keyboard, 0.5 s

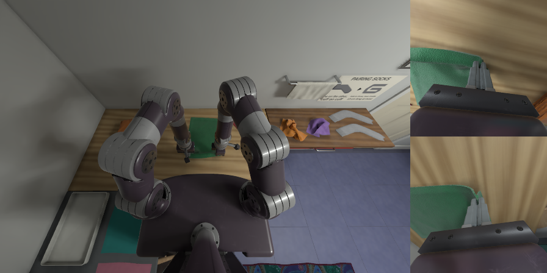R 80 780 331, -2 100 4, 0 4 -100, 4. L -106 782 325, 0 100 2, -100 0 -1, 4. Base. Head 0 60. Camera 1655, 0 87 50, 100 0 0

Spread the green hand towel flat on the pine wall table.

R> f43 s43 i1 j1 x4 L> f43 s44 i2 l1 x4
